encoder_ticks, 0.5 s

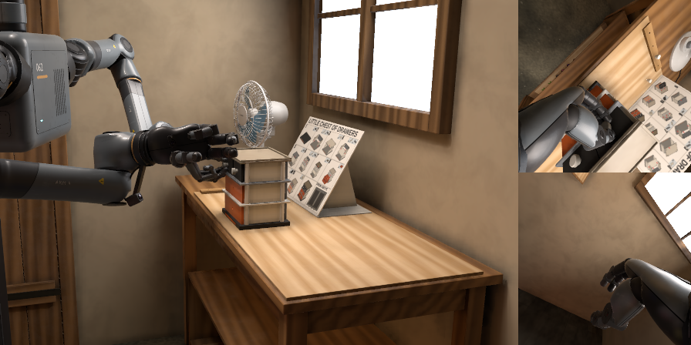R joints -1 73 -33 128 -52 -72 21, 517 -356 1098, 52 -85 12, 83 53 15, 50, tips 17 14 124, 27 80 125, 6 80 125, -13 40 67. L joints 56 95 -112 130 -12 -63 -63, 488 399 923, 95 31 0, 7 -19 98, 11, tips 17 -31 124, 25 -58 124, 6 -58 124, -13 -42 57. Torso joints 675. Base. Camera 589 -1274 1262, 1 98 -21, 100 0 1
2035,2878,1672,3509,1460,1226,2287,50,17,14,124,27,80,125,6,80,125,-13,40,67,2690,3134,776,3530,1907,1335,1337,11,17,-31,124,25,-58,124,6,-58,124,-13,-42,57,675,0,0,2048

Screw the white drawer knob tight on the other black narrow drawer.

2034,2878,1672,3509,1458,1226,2288,50,17,14,124,27,80,125,6,80,125,-13,40,67,2734,2882,692,3414,2038,849,914,0,16,-41,121,24,-54,123,6,-54,122,-13,-43,57,675,0,0,2048
